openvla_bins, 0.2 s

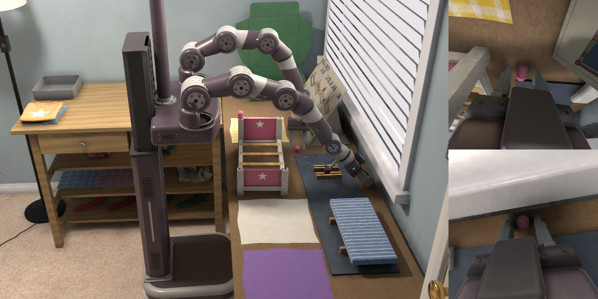R 552 114 1948, 69 61 38, 4 50 -87, 45. L 319 -18 2187, 0 95 30, 99 4 -10, 45. Base. Camera 1876, -2 -86 -50

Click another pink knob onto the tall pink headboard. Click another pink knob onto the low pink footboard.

130 130 129 128 128 128 121 128 131 129 128 128 128 120 128 128 128
